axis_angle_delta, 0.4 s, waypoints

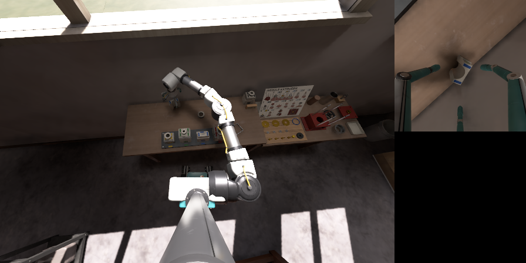R 679 202 147, 24 11 -96, 88 39 26, 133, tips 0 -65 200, 56 33 199, -77 44 199. Base. Camera 47 -1 1063, 36 0 -93, 1 -100 0

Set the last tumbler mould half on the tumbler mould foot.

position: 0.1 0.0 -7.3; rotation: 0.24 -0.81 0.53 0.9; gripper: 13.4; index: 0.0 0.0 0.0; middle: 0.0 0.0 0.0
base: 0.0 0.0 0.0
